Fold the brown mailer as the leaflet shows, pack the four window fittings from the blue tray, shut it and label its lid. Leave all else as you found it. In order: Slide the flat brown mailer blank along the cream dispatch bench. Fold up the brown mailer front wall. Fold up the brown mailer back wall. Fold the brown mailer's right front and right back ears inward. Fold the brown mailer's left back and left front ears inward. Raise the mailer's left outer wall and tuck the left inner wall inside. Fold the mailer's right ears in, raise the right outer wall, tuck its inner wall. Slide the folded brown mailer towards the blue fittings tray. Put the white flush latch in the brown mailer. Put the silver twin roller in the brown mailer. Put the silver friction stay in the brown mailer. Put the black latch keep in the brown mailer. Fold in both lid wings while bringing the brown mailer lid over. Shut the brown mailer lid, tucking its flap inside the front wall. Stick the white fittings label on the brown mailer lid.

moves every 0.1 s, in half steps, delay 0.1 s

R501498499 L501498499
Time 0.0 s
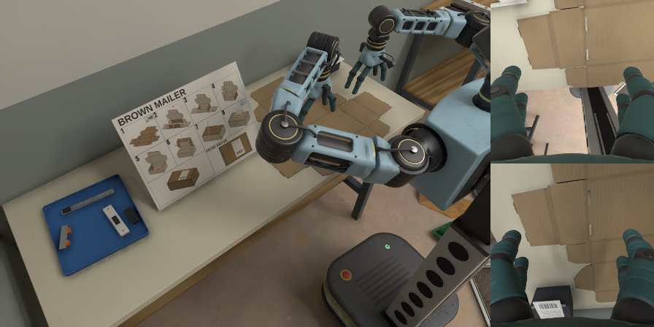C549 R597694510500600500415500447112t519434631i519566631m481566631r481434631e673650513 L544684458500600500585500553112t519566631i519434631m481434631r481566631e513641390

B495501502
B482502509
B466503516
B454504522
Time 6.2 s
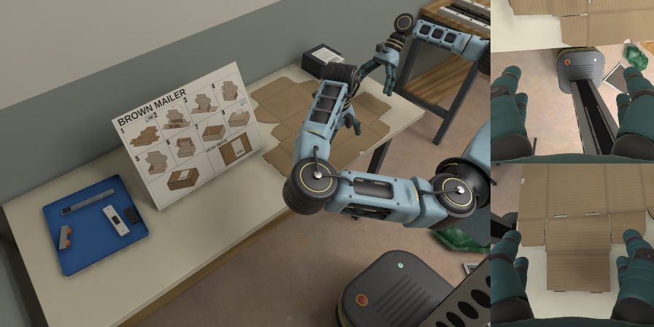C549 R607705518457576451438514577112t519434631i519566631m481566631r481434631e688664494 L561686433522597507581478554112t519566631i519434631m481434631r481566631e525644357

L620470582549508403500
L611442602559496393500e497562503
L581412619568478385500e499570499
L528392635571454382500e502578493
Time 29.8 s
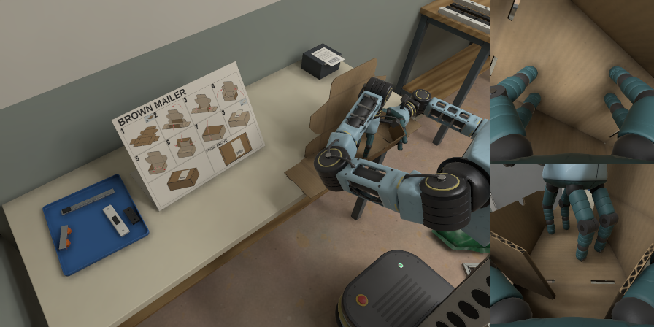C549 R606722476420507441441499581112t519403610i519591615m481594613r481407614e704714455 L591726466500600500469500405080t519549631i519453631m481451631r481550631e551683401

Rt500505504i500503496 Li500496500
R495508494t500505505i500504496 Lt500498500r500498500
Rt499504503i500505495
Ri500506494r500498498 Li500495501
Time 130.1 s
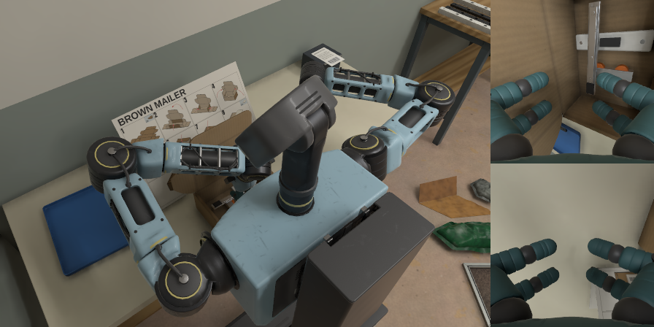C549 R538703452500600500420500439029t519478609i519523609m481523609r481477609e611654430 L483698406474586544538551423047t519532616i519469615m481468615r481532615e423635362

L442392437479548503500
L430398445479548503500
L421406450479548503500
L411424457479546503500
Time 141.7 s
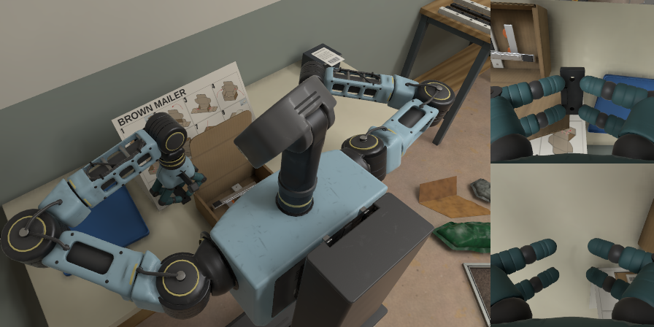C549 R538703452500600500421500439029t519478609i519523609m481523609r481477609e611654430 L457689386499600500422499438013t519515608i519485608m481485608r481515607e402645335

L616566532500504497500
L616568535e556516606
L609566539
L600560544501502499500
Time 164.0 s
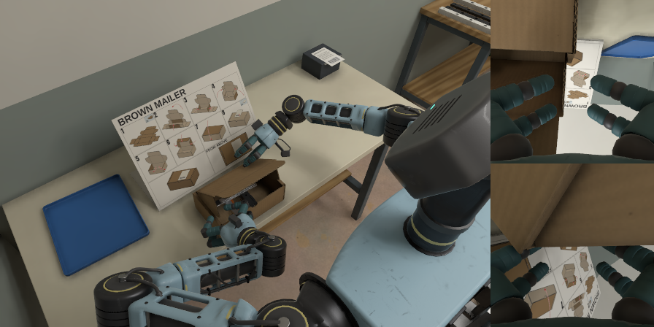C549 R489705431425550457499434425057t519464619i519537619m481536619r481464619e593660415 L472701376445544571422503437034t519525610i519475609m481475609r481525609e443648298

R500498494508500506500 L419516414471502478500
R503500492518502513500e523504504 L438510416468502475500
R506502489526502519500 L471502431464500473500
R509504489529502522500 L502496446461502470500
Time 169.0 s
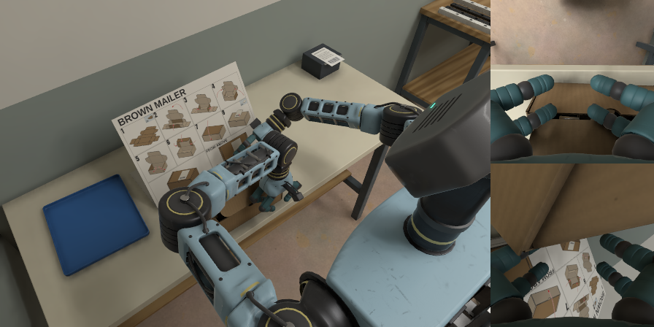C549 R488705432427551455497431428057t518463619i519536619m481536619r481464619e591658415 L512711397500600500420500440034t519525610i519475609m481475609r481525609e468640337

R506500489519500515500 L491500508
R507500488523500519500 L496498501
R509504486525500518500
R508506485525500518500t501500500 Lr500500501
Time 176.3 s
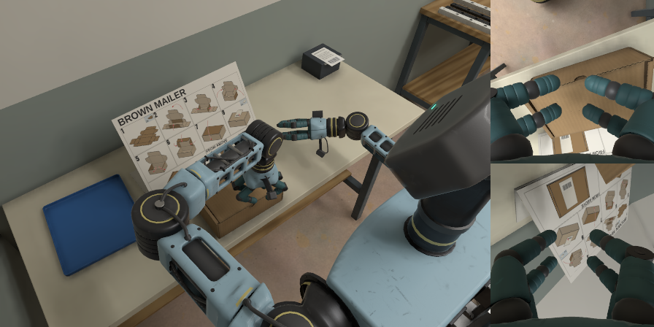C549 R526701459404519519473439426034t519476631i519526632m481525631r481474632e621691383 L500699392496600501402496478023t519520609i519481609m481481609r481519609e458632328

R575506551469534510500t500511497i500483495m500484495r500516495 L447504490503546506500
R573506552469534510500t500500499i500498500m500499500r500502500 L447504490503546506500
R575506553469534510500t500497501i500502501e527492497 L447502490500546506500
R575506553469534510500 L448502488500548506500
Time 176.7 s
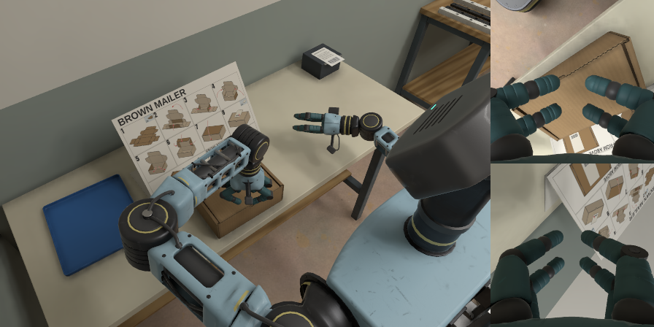C549 R539702469408518534465425444019t519482630i519517630m481517629r481482630e625690381 L491699390494600504400494505023t519520609i519481609m481481609r481519609e454632323

R575506553470534509500 L449502490500548506500
R575506553470536509500e515492502 L449504490500546506500e481492474
R575506553467536509500e525484507 L449504490503546506500
R576506555467536509500e527480511 L451504488503546506500
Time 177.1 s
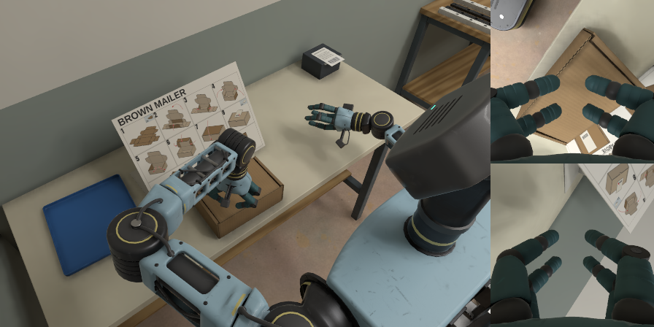C549 R551703479415521548460415466028t519477631i519522631m481522631r481478631e629688382 L482700389492600506405491531023t519520609i519481609m481481609r481519609e450631319

R579506555467536509500e529476517 L451502488503546506500
R579506555469536510500e526476516 L454502489500546506500
R576504555469536510500 L452502490500546506500
R576504555469536510500 L452504487500546506500
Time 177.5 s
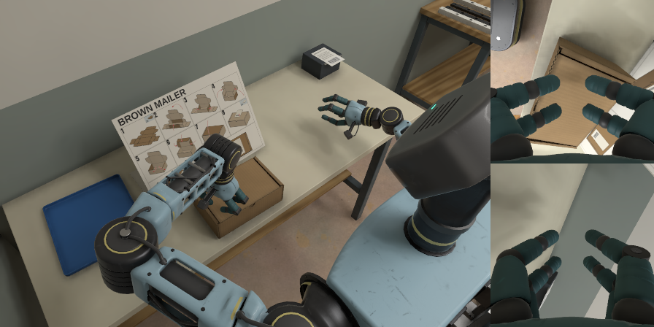C549 R564705488424527560461408491029t519477631i519522631m481522631r481478631e634684384 L474700388491599509417488555023t519520609i519481609m481481609r481519609e448631314

R575504553470534509500 L452504487501546504500
R575504553467534509500 L452504487501546504500
R575504553467536509500 L455504487501544504500
R570504552470534509500 L469502490501532504500
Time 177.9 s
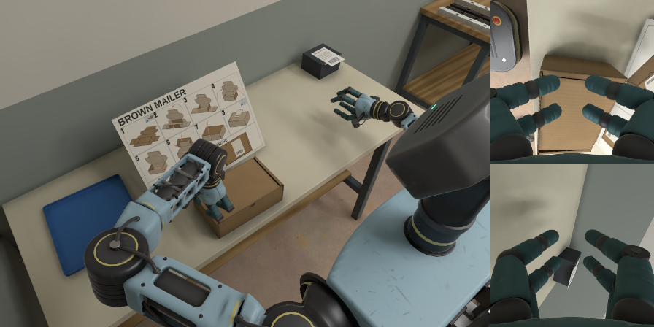C549 R577706498435535568466407515029t519477631i519522631m481522631r481478631e637680388 L467701386491599512435486575023t519520609i519481609m481481609r481519609e445631309

R562502546474530508500 L483500494
R543502528483520505500
hold
R508498503
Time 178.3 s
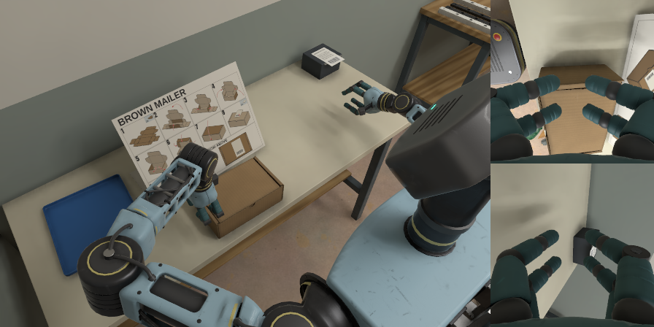C549 R586707505444542572474409533029t519477631i519522631m481522631r481478631e637676392 L464701386491599513444485581023t519520609i519481609m481481609r481519609e444631307

hold
hold
hold
L500500497 B503498500
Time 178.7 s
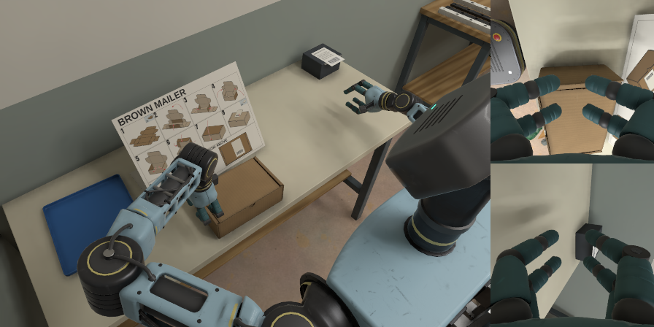C549 R587707506445542572474409534029t519477631i519522631m481522631r481478631e637676392 L463701386491599513443484581023t519520609i519481609m481481609r481519609e444631307

B510491500
B520480501
B530470502
B537463502
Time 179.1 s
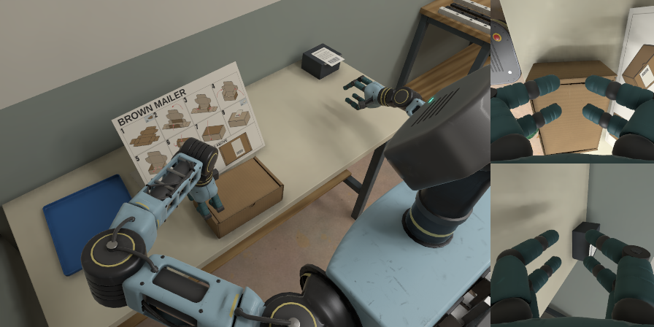C549 R587706515445542572474409533029t519477631i519522631m481522631r481478631e638676403 L464701394491599513443484581023t519520609i519481609m481481609r481519609e446631317

B542458501
B544457502
B542458502
B537463502
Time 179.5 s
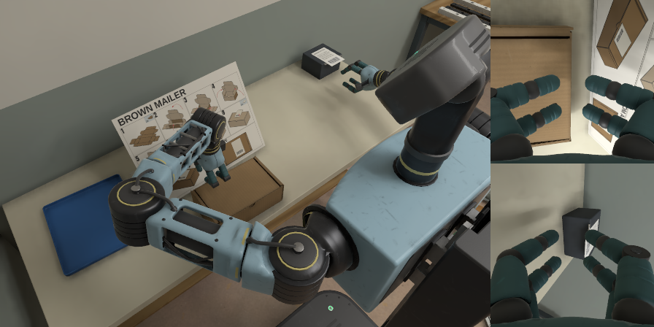C549 R590708541444542571474409534029t519477631i519522631m481522631r481478631e641676428 L468702420491599513443485580023t519520609i519481609m481481609r481519609e449631341

B530470501
B522479501
B511489500
hold
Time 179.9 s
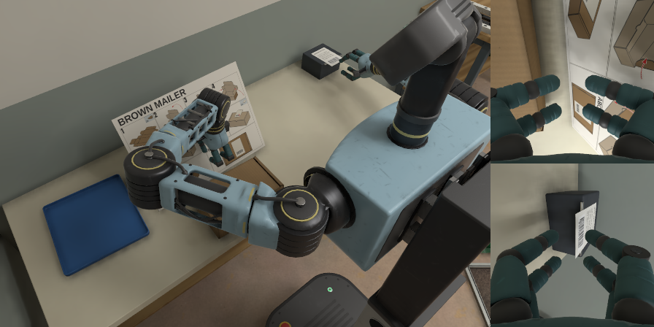C549 R591708555444542571474409534029t519477631i519522631m481522631r481478631e643676441 L469702434491599512442485580023t519520609i519481609m481481609r481519609e451631354

hold
hold
hold
hold
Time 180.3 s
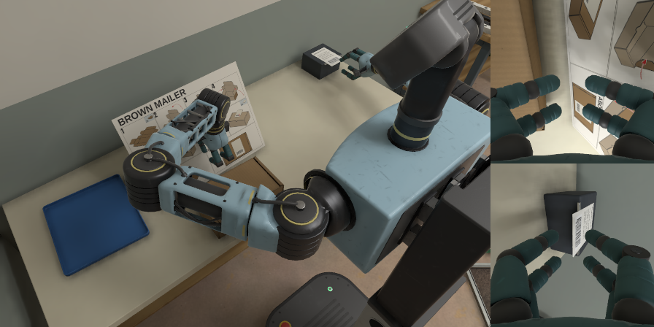C549 R591707554444542571474409533029t519477631i519522631m481522631r481478631e643676441 L469701432491599513443484580023t519520609i519481609m481481609r481519609e451631354

hold
hold
hold
R488504514t500506500i500495500m500495500r500505500
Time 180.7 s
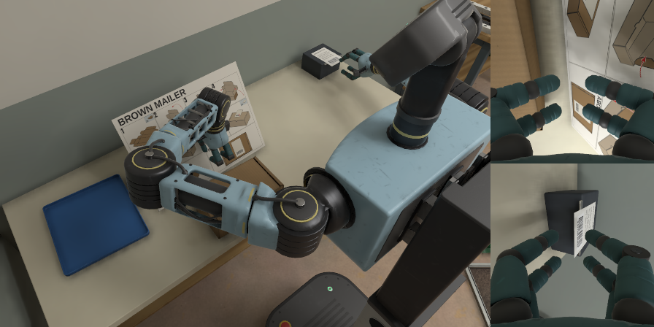C549 R591707554444542571474409533029t519477631i519522631m481522631r481478631e643676441 L469701433491599513443484580023t519520609i519481609m481481609r481519609e451631354

R475514531
R463514545t500506500i500495500m500495500r500506500
R460508545t500506500i500495500m500495500r500506500
R472500531t500506500i500495500m500495500r500506500
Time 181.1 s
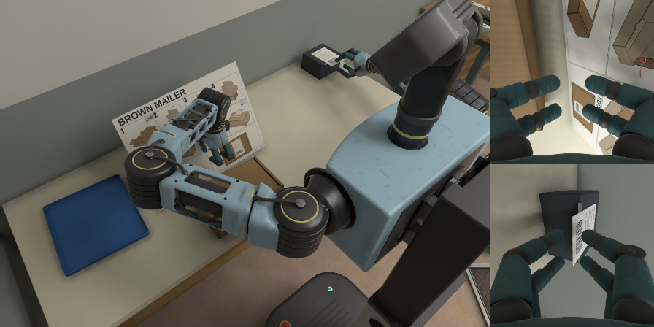C549 R587709561444542571474409533017t519484631i519517631m481517631r481484631e635677447 L469702433491599513443484580023t519520609i519481609m481481609r481519609e451631355

Rt500506500i500495500m500495500r500506500
Rt500506500i500495500m500495500r500506500
Rt500506500i500495500m500495500r500506500
Rt500506500i500495500m500495500r500506500
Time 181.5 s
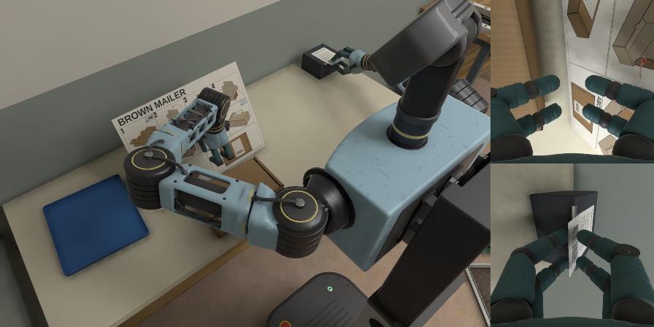C549 R585709563444542571474409533004t519492631i519512631m481511631r481490631e632676449 L469701433491599513443484580023t519520609i519481609m481481609r481519609e451631354

Ri500495500m500495500r500505500
Ri500495500m500495500r500504500
R500496494t500503498i500496498m500496498r500504498
R506488486504500502500t500507496i500491495m500490495r500510495
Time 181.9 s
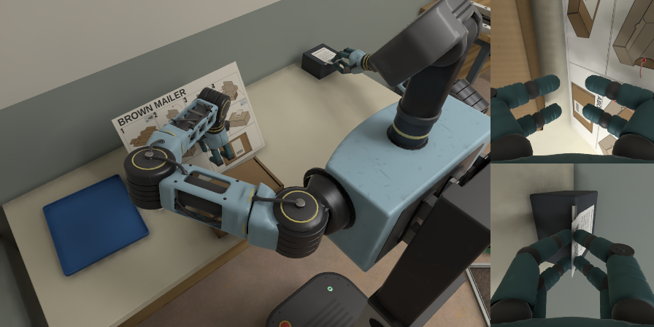C549 R585709563444542571474409533000t519494632i519509632m481508632r481493632e632676449 L469702433491599513443484580023t519520609i519481609m481481609r481519609e451631354

R517478474507500505500t500511494i500485492m500485492r500516491
R530458459508500506500m500484492r500516491
R538440452
R536422453r500514493
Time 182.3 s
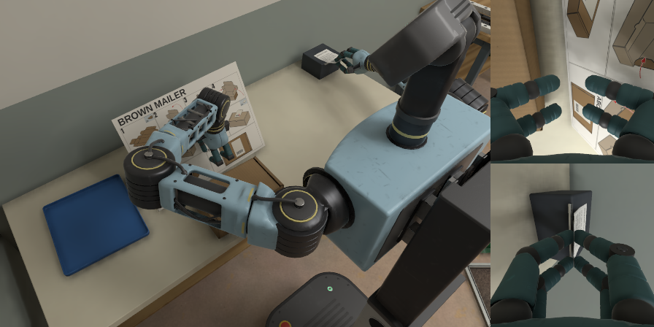C549 R589704558443538573476408530000t519496630i519508631m481507631r481496630e640677444 L469701433491599513443484580023t519520609i519481609m481481609r481519609e451631354

R529414460500498500500i500485492m500485492
R520416468497498497500
R511428476
R506452486497500497500
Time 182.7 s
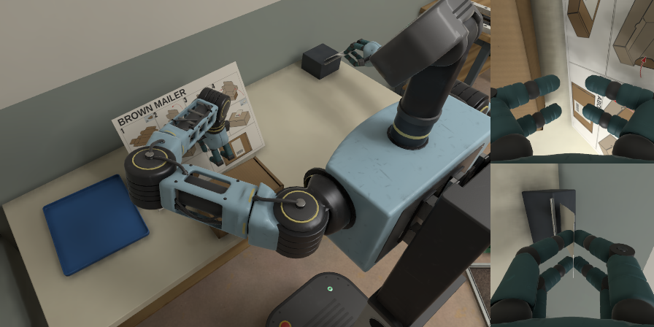C549 R593691553443540572475408531000t519496630i519508630m481507631r481496630e650671440 L469702433491599513443484580023t519520609i519481609m481481609r481519609e451631354

hold
hold
hold
hold
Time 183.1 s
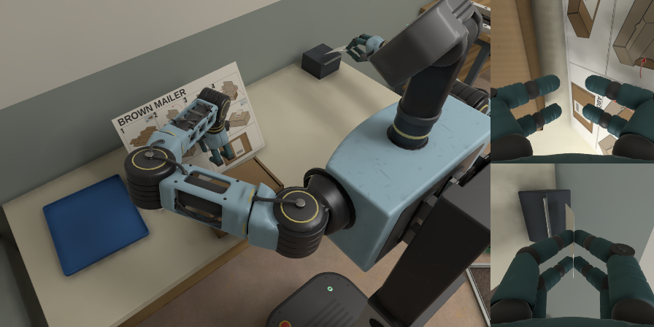C549 R593689552444541572475409532000t519496630i519508630m481507631r481496630e651670440 L469702433491599513443484580023t519520609i519481609m481481609r481519609e451631354

R499496496
hold
B497502500
B490509499
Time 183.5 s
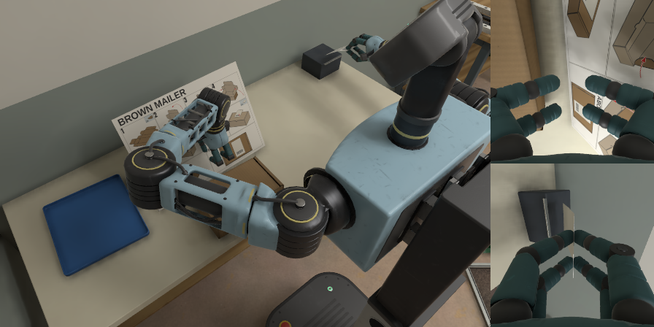C549 R593689552444541572475409532000t519496630i519508630m481507631r481496630e651670440 L469702433491599513443485580023t519520609i519481609m481481609r481519609e451631354

B480519499
B470529498
B462536498
B457541498
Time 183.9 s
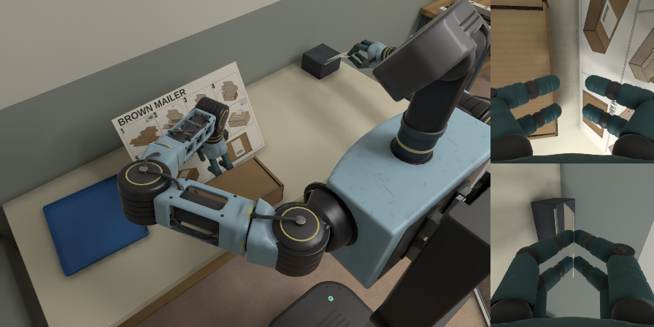C549 R592688532444540572475408532000t519496630i519508630m481507631r481496630e650670423 L468701414491599513443484581023t519520609i519481609m481481609r481519609e449631338

B455543498
B457541497
B461536497
B468530498
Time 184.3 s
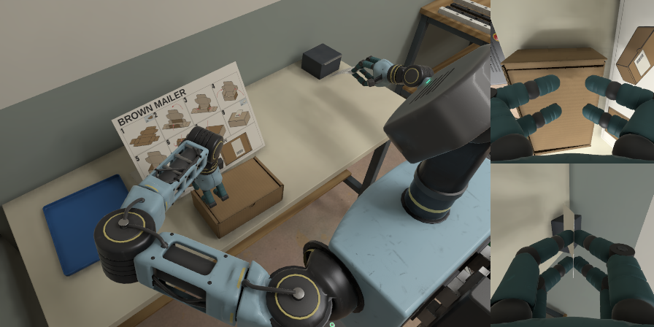C549 R591688510445540573475408532000t519496630i519508630m481507631r481496630e648670399 L466701393491599513444484581023t519520609i519481609m481481609r481519609e447631315

B477521499
B488511500
hold
hold
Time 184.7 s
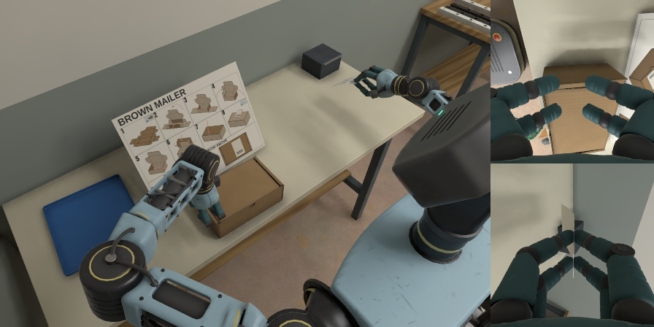C549 R590688502445540573475409532000t519496630i519508630m481507631r481496630e647670390 L465702385491599513444484581023t519520609i519481609m481481609r481519609e446631307

hold
hold
hold
hold
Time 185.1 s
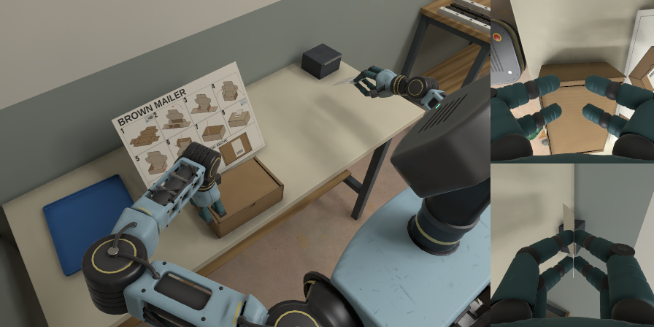C549 R591688503445540573475409532000t519496630i519508630m481507631r481496630e647670390 L465701385491599513444484581023t519520609i519481609m481481609r481519609e446631307

hold
hold
R482498478
R460498455
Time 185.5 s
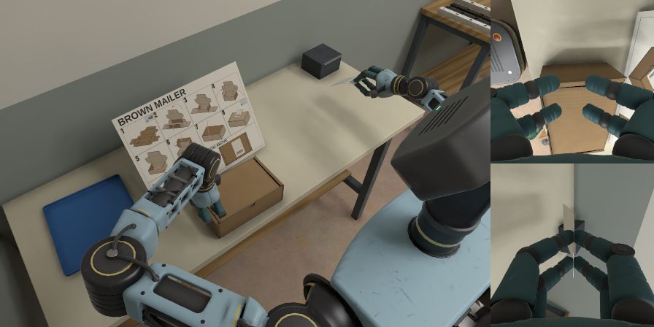C549 R590689502445541573475409532000t519496630i519508630m481507631r481496630e647670390 L465702386491599513444485581023t519520609i519481609m481481609r481519609e446631307

R433498426
R415498407
R403498397
R400498394500502500500
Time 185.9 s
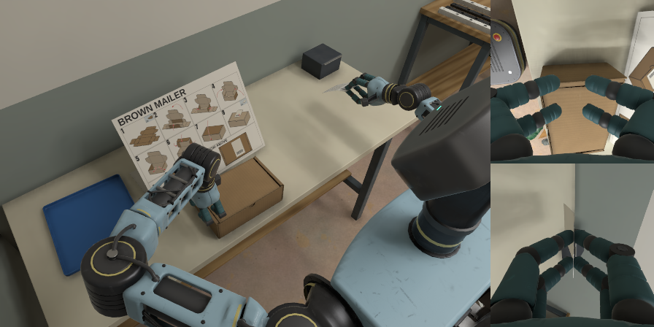C549 R576689487445541573475409532000t519496630i519508630m481507631r481496630e647675383 L465702385491599513444484581023t519520609i519481609m481481609r481519609e446631307

R400498394
R401498392
R401498392t500508496i500485492m500484491r500513493
R400498391
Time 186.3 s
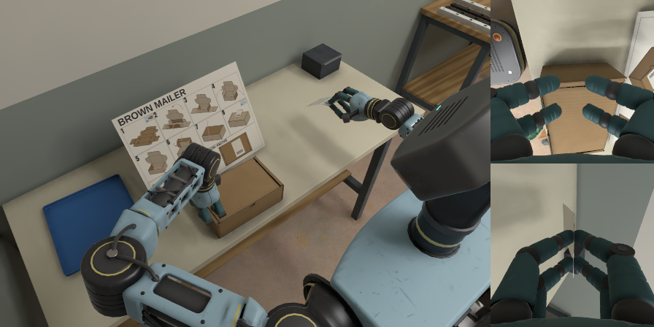C549 R561689472446541573475409533000t519496630i519508630m481507631r481496630e640686375 L465702385491599513444484581023t519520609i519481609m481481609r481519609e446631307

R399496392
R400496394
R404496398500502503500
R411498402
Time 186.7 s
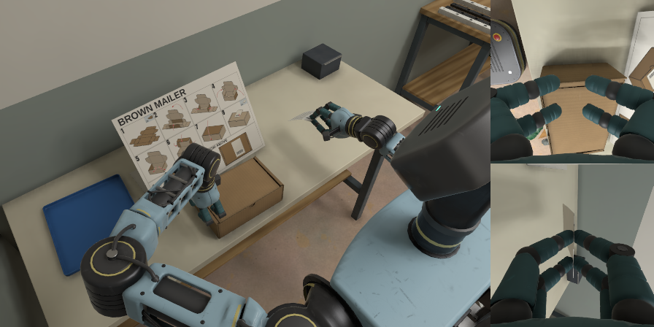C549 R545689454446541574476409533000t519496630i519508630m481507630r481495630e629694367 L465702385491599513444484581023t519520609i519481609m481481609r481519609e446631307

R414498405
R415498407500500500500
R410498404
R405498399500500500500
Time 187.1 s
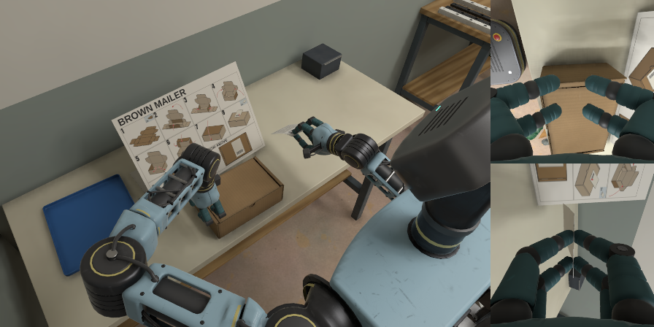C549 R529689437447541574476409533000t519496630i519508630m481507630r481495630e617699359 L465702385491599513444484581023t519520609i519481609m481481609r481519609e446631307

R401498395
R401500392 L499498501
R401500392500500500500 L490498515
R401500392 L479498536
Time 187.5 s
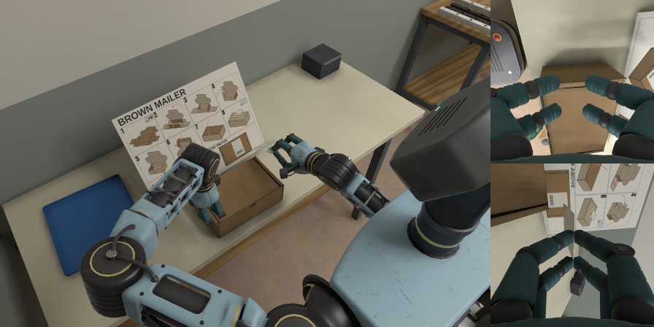C549 R514689422447541575476409533000t519496630i519508630m481507630r481495630e604701349 L464701386491599513444484581023t519520609i519481609m481481609r481519609e446631308

R403500394e428492455 L466498560
R408504400500500500500e441492484 L457498579
R432526424497500500500e465496500 L459498594
R459546453496500498500e486498505 L472500598
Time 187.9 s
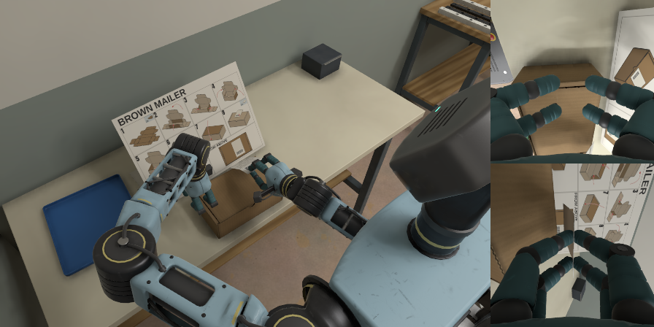C549 R499690405448541575476409533000t519496630i519508630m481507630r481495630e594699344 L457702397492599512444485581023t519520609i519481609m481481609r481519609e450633316

R485558475487498493500e496500501 L510502592
R502554484479498487500e494500511 L548504581
R507540490472500482500e484500524 L567504563
R507526493471500481500e474496522 L564504547
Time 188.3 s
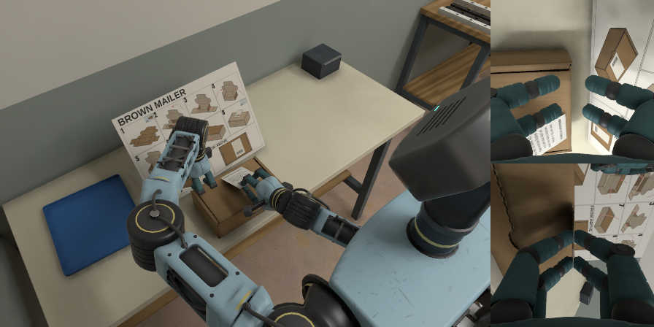C549 R497699402451551571471414542000t519496630i519508630m481507630r481495630e593699346 L461702411492599512444485581023t519520609i519481609m481481609r481519609e460635329

R504514496478500485500e475496515 L543502528
hold
hold
hold
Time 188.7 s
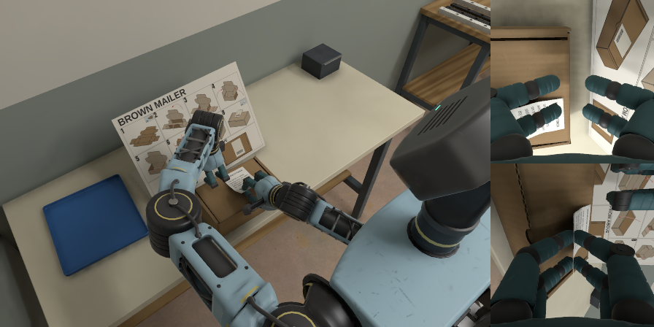C549 R497701402454560565466420550000t519496630i519508630m481507630r481495630e590699347 L467703415491599513444485581023t519520609i519481609m481481609r481519609e464635333

hold
hold
hold
hold
R503500500 L503498500
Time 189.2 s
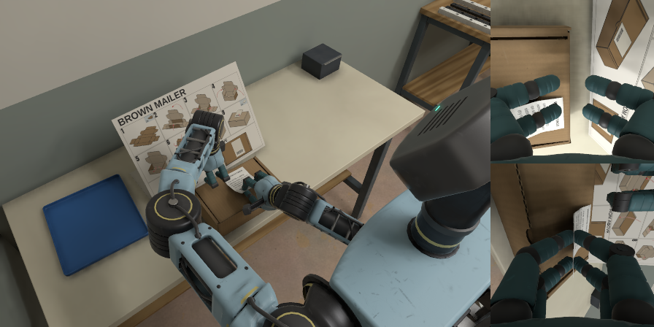C549 R497701402454560565466420550000t519496630i519508630m481507630r481495630e590699347 L467703415491599513444484581023t519520609i519481609m481481609r481519609e464635333

hold
hold
hold
hold
L521504511
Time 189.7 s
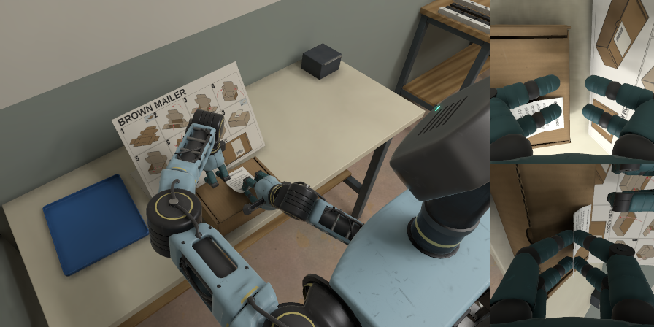C549 R497701402454560565466420550000t519496630i519508630m481507630r481495630e590699347 L467703415491599513444484581023t519520609i519481609m481481609r481519609e464635333

L542510524
L568516540
L582522549
L572534542
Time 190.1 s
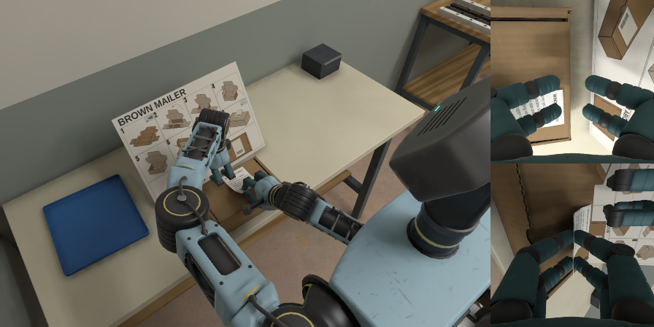C549 R497701402454560565465420550000t519496630i519508630m481507630r481495630e590699347 L473705420492599513444485581023t519520609i519481609m481481609r481519609e472638339

L551542528
L526544514
L510536505
L501524499
